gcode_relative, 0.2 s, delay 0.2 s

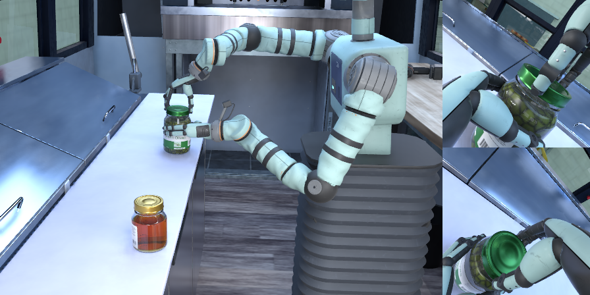R 563 44 1051, 3 0 -100, 96 -28 2, 62, tips 12 6 106, 18 83 106, 3 79 105. L 568 49 994, 71 -69 -14, -70 -72 0, 78, tips 12 5 105, 17 -86 105, 4 -84 107. Camera 377 1508 1434, 4 -94 -33, -100 -5 2

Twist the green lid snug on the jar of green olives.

T1 G91 G1 X5.0 Y-0.4 Z0.1 A0.0 B0.0 C0.0 S60.4
T1 M100 (thumb) -9.5 -22.0 2.1
T1 M100 (index) 2.6 17.8 -1.7
T1 M100 (middle) 0.0 11.6 0.6
T2 G91 G1 X0.0 Y0.0 Z0.0 A0.0 B0.0 C0.0 S62.3
